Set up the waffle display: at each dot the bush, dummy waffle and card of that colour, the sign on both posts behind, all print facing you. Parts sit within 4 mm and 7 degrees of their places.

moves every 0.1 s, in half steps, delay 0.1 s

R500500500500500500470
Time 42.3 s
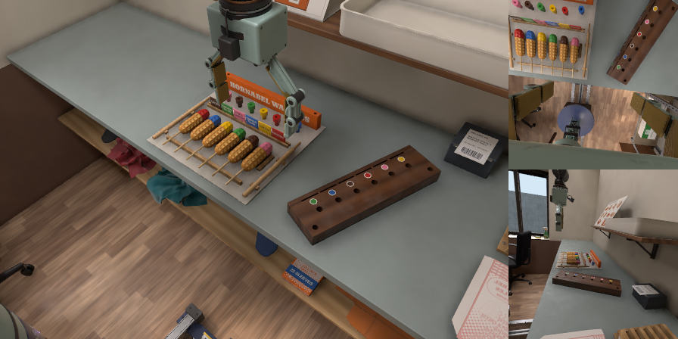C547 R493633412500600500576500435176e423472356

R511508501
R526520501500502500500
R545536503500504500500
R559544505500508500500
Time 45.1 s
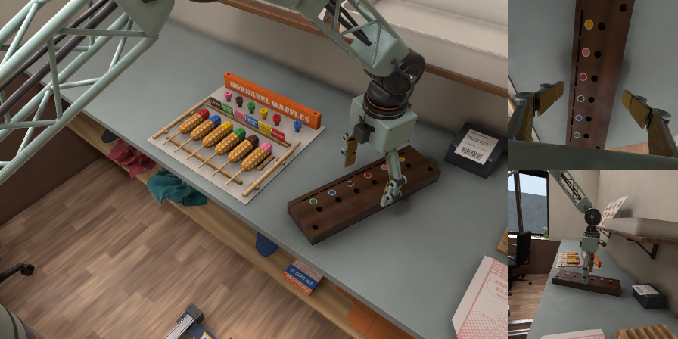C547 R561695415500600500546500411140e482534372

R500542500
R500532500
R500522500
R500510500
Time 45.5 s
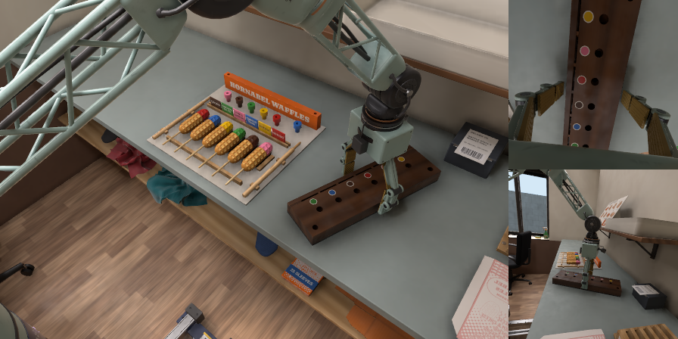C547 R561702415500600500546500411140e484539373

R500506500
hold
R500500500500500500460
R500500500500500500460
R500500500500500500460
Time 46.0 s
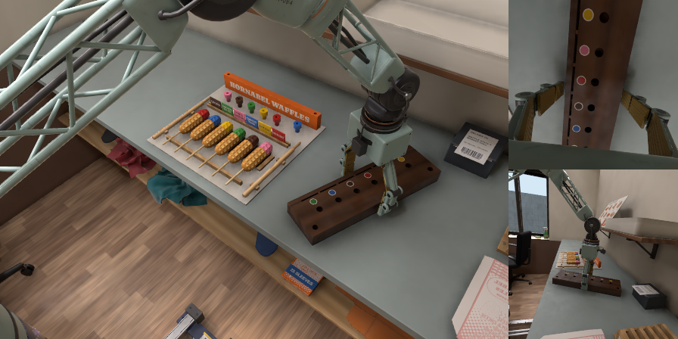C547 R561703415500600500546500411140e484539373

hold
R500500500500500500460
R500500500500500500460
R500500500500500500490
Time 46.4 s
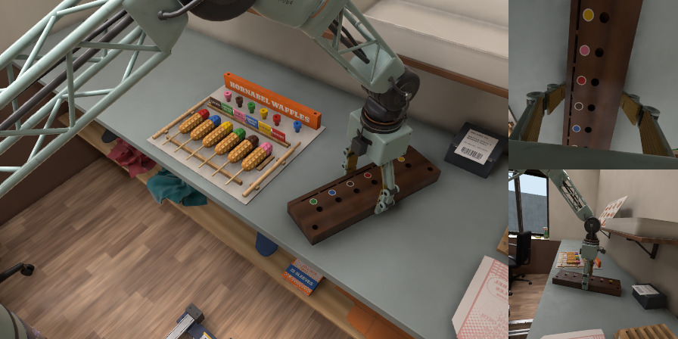C547 R561703415500600500546500411119e484539373

R500500500500500500490
R500500500500500500490
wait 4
R500486500
R500472500498496499500
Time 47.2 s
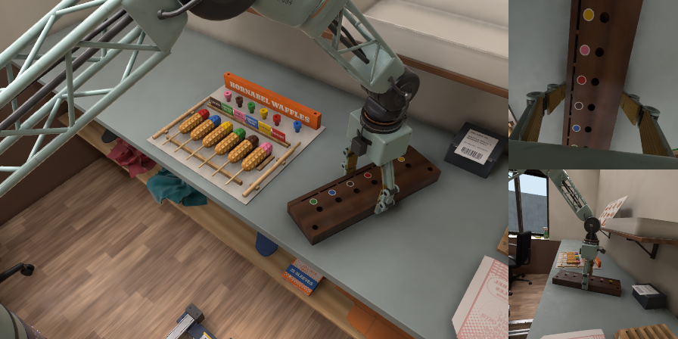C547 R561703415500600500547500412119e484539373

R500468500498482499500
R502468501500468500500
R504468502500466500500
R503470499501474498500
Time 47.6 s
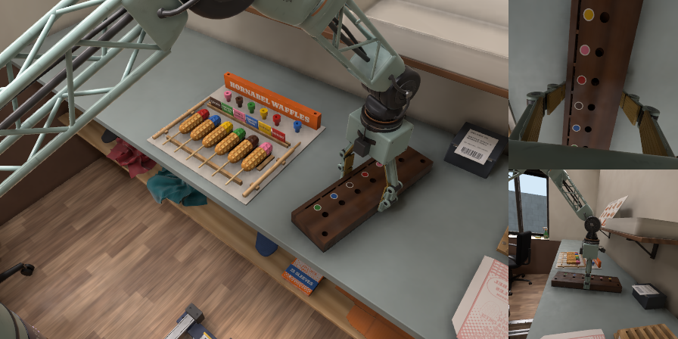C547 R561702415499600500563501423119e484539373

R502472501502472496500
R500472500501468498500
R499472497497470501500
R502474501497472501500
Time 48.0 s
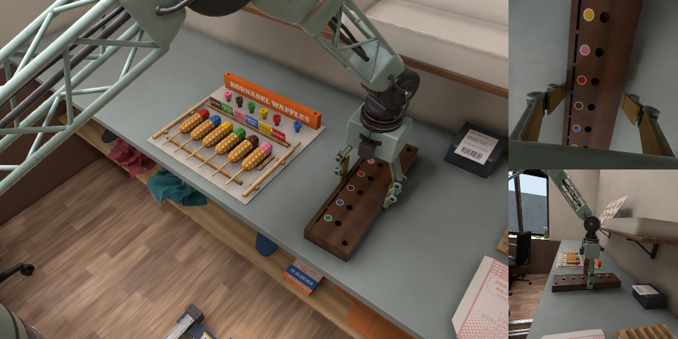C547 R561701415499600499583500444119e484538373

R502476501501470498500
R499476497503470497500
R498474495501472498500
R497474497497472501500
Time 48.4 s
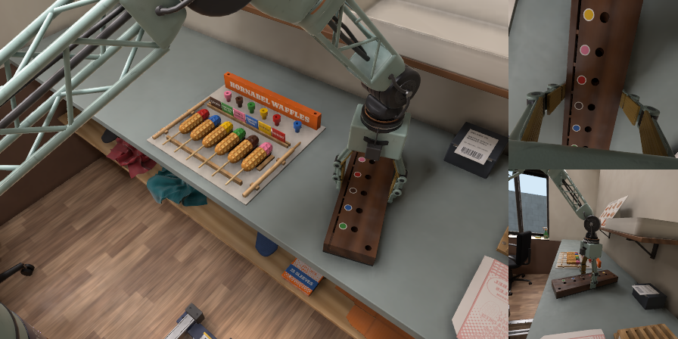C547 R561701415500600501595500469119e483537372

R498476499497470501500
R500478500500470500500
R501478498503470497500
R500476496500472500500
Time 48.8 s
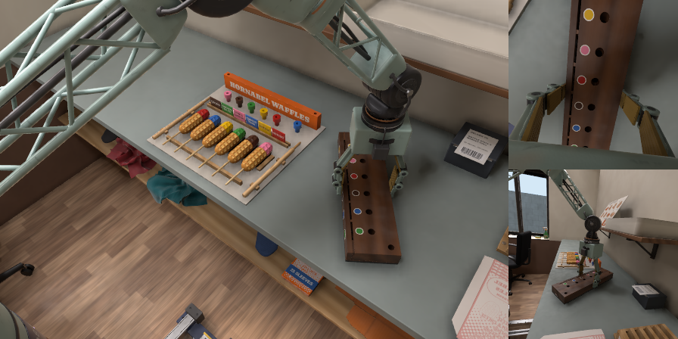C547 R561701415500600501600500497119e484537372

R498476495498472499500
R499476497498472499500
R496478498500470500500
R499476497500470500500
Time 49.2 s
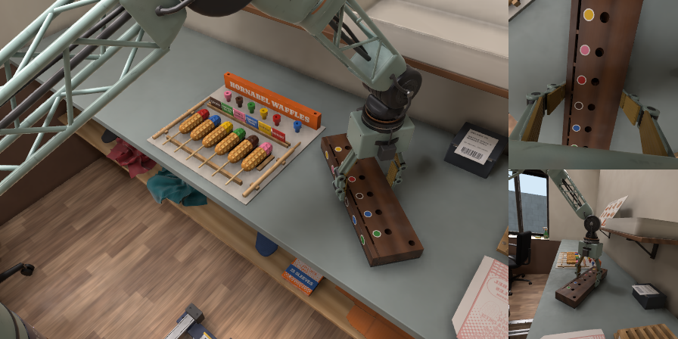C547 R561701415499600501597501524119e484537372

R499478497498472499500
R498478499499470497500
R498478499498470499500
R499478497500470500500
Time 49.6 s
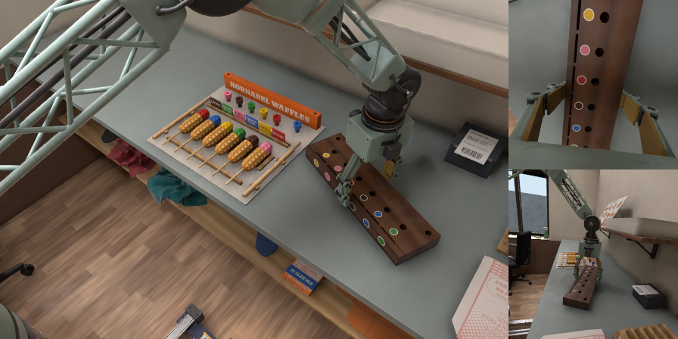C547 R561701414500600500586500550119e484537372

R501478498500472500500
R499480497501470498500
R499478497498472499500
R498480499498474499500
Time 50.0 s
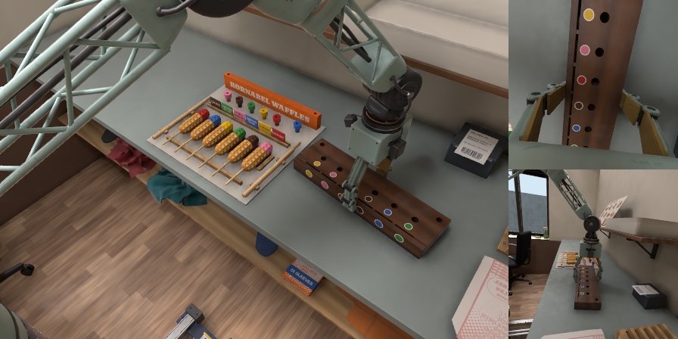C547 R561701414499600500570500572119e484538372

R499490502500486500500
R498502499
R498500499
hold
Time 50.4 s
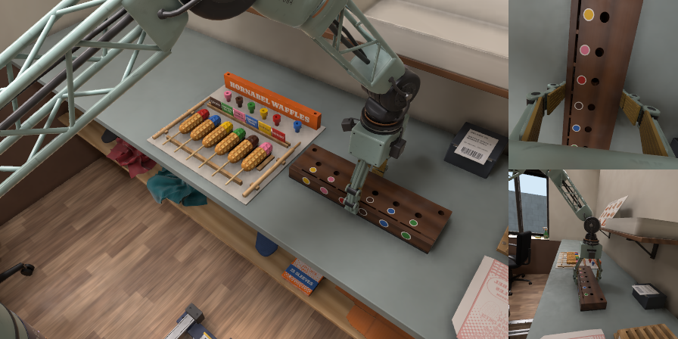C547 R561703414500600500564500577119e484539373

R500498500500502500500
hold
R500500500
hold
hold
R500500500500502500518
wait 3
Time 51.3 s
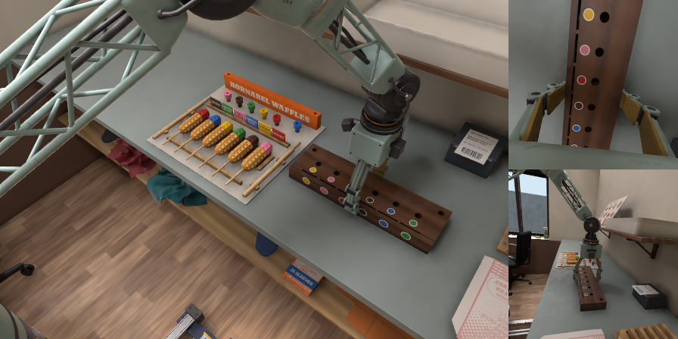C547 R561702414500600500565500576127e484538372

hold
hold
hold
hold
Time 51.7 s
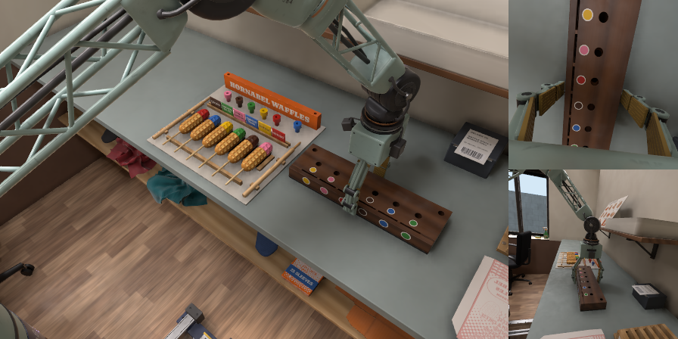C547 R561703414500600500565500576138e484539373

hold
R498478499
R498456499500500500460
R497436503500500500460
R492436512502504501460
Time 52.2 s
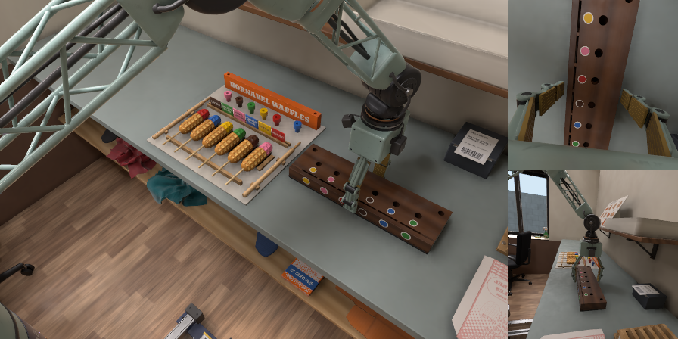C547 R561697414500600500565500576137e482533371

R471446535501510503460
R450460561503516503460
R437480577505522502460
R432488581505528502460
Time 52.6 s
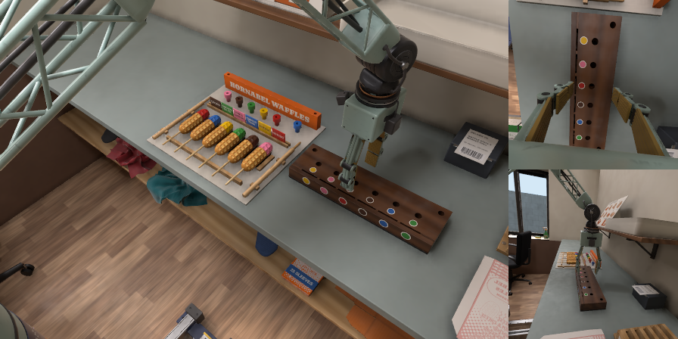C547 R553686424499600502572499570083e474526376

R431492583507530503464
R433496584509532504500
R432494581509532504500
R432494581509530504500
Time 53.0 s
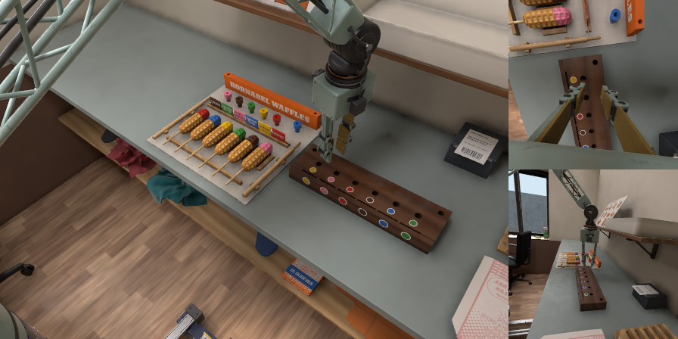C547 R539685441500600507586497551040e466522384

R432496581509530504500
R434496582509530504500
R431496583509530504500
R432496581510532502500
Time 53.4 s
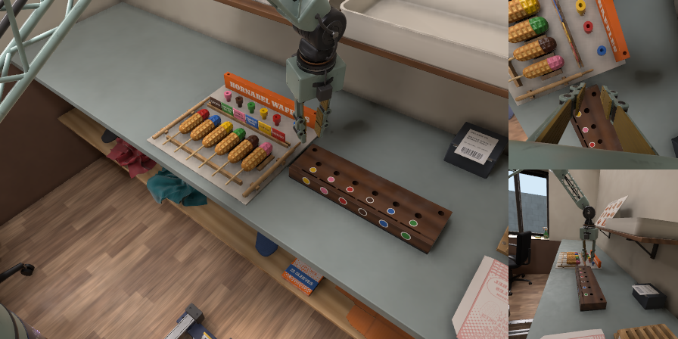C547 R525684459500599513595496530040e457520393

R432494581510532502500
R432492581509530504500
R432494581511530505500
R432496581512530503500
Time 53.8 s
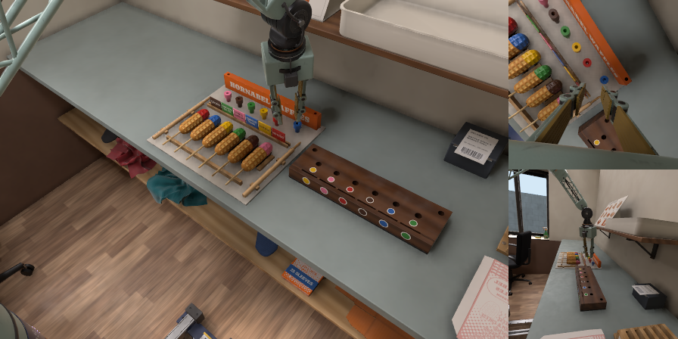C547 R512683475503598517600496509040e450518399

R432496581510530502500
R433496584510530502500
R434500582509528504500
R437504577507524503500
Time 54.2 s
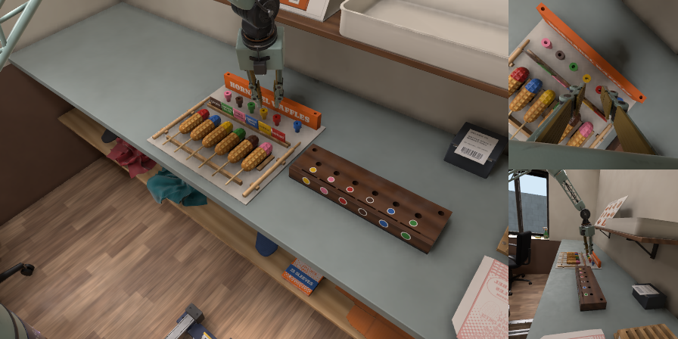C547 R496682495506597523598498482040e437518410

R447514564506518501500
R460522550506512501500
R477528527504506502500
R491528511504502502500
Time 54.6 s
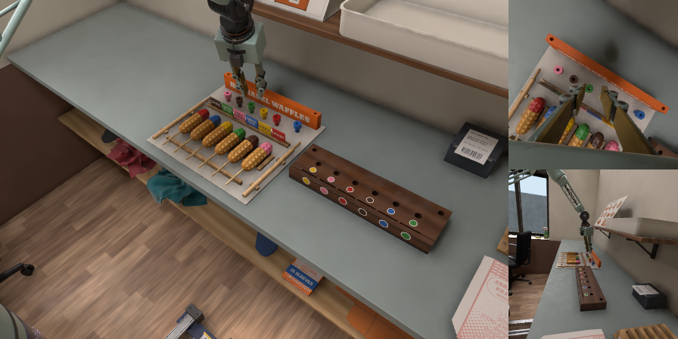C547 R486684507509596525596499471040e432521416

R497518501
R500504500502500501500
hold
hold
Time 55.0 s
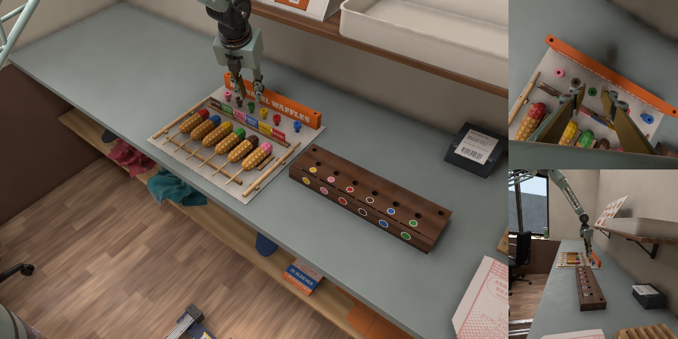C547 R485688509508596526595500469040e432523417

R500514500
R498528499
R500536500
R500532500
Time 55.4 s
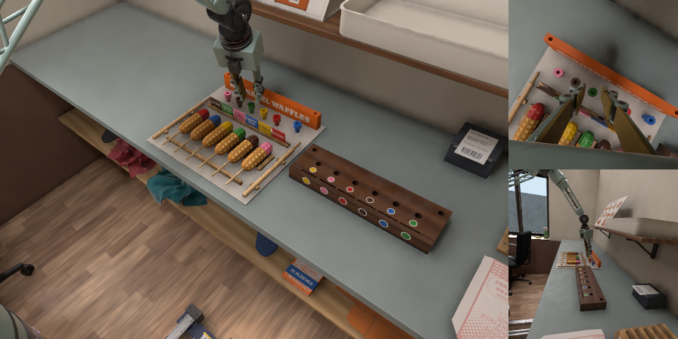C547 R485692508508596526595500469040e433526419

R500524500
R500516500
R500508500
hold
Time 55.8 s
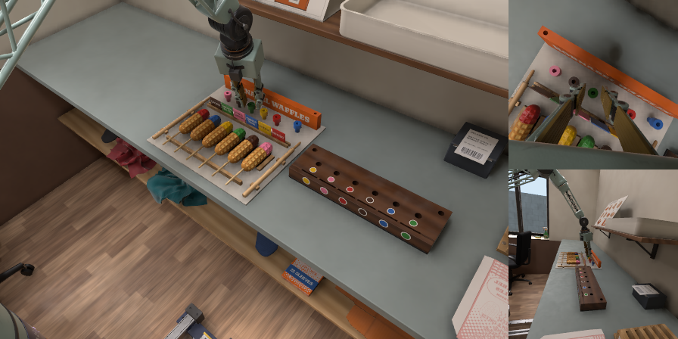C547 R485697508508596526595500469040e434529420

hold
R500500500500500500460
R500500500
hold
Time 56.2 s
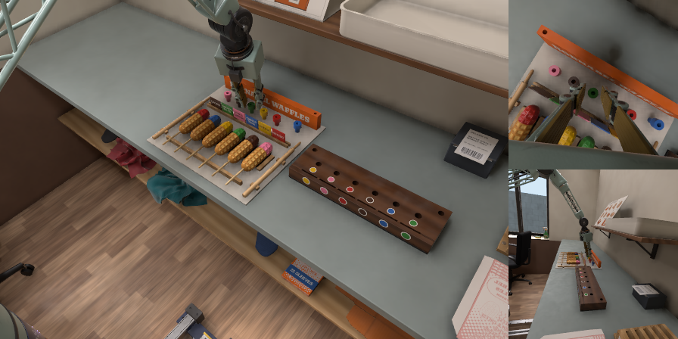C547 R485697509508596526595500469039e434529420

hold
hold
hold
hold
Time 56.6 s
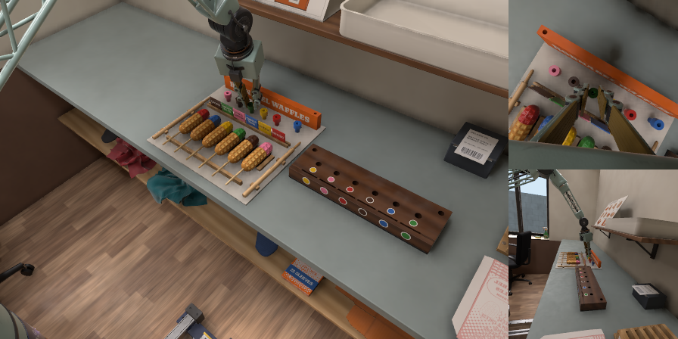C547 R485697509508596526595500469023e434529420

hold
R500482500
R502462496
R511448485
R526450472500502500500
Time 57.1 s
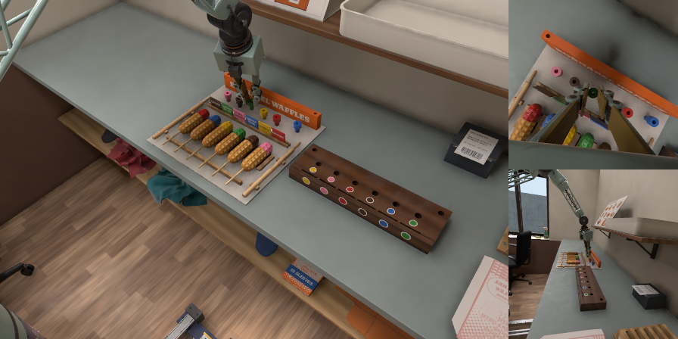C547 R486690507509596526595500469023e433524417

R547460449499504502500
R566472427499506502500
R575486418499508502500
R575492418500510500500
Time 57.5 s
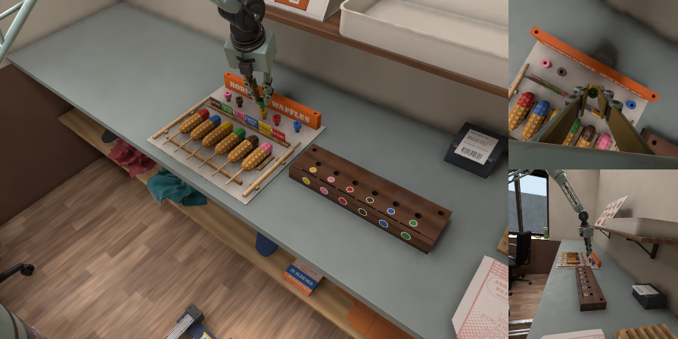C547 R498684493509596527594501465023e439517407

R575494418498510499500
R576496416498510499500
R576496416497510501500
R574496415498510499500
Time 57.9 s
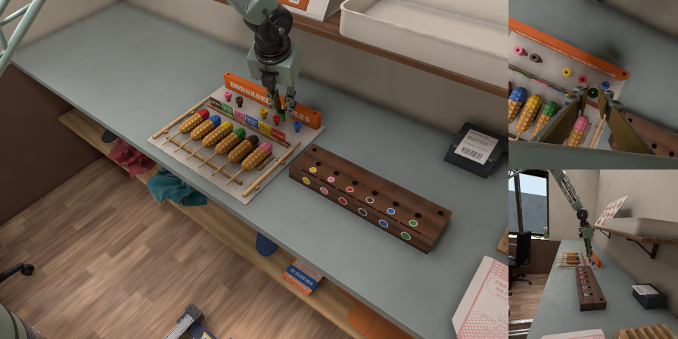C547 R514683475510596526591501459023e449515396

R575496418496510498500
R575494418496510498500
R575494418498510499500
R575496418498510499500
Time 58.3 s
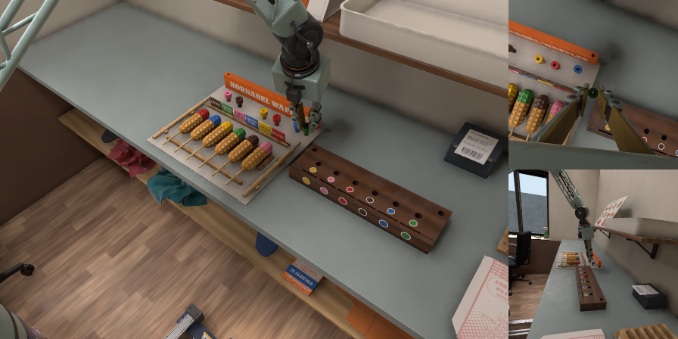C547 R530682457512596525588501452023e457514385

R576496416498510499500
R576496416498510499500
R576496416499510497500
R573496417499510497500
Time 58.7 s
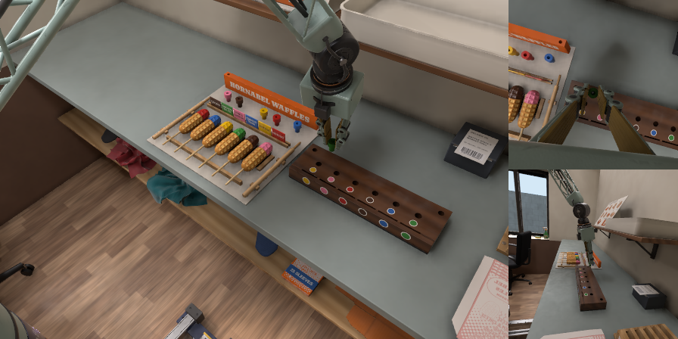C547 R544681441513596524585502447023e464514377

R573496417498510499500
R575496418498510499500
R577494418498510499500
R575496418499510497500
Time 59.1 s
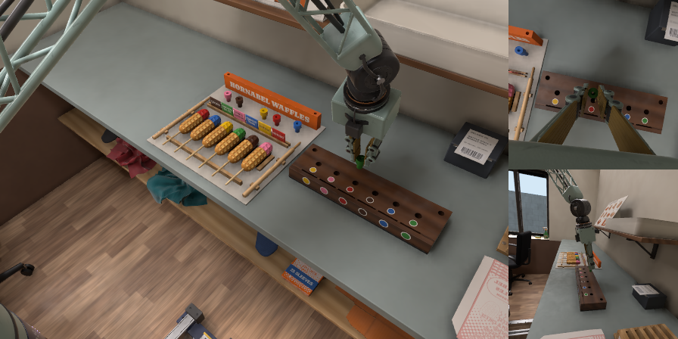C547 R562680420515596523580502440023e474516363

R576496416499510497500
R574498415499510497500
R575502418498510499500
R571506420499508497500
